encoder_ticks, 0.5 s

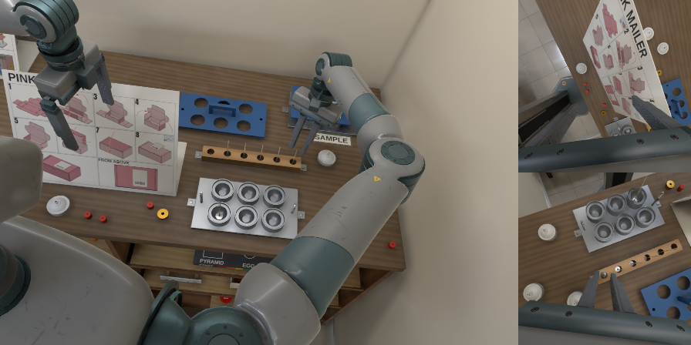R joints 85 28 -97 60 -78 90 -133, 701 -239 102, -25 7 -97, 26 97 0, 26. L joints 91 46 -72 133 104 -103 -2, 435 201 290, -1 0 -100, 100 0 -1, 128. Torso joints 794. Base. Camera 25 -244 950, 54 8 -84, 32 -94 12
3018,2363,948,2733,1158,3071,533,26,3085,2572,1231,3558,3229,874,2031,128,794,0,0,2048

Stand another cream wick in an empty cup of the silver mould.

2998,2358,945,2722,1149,3054,525,26,3085,2572,1231,3558,3229,874,2031,128,794,0,0,2048
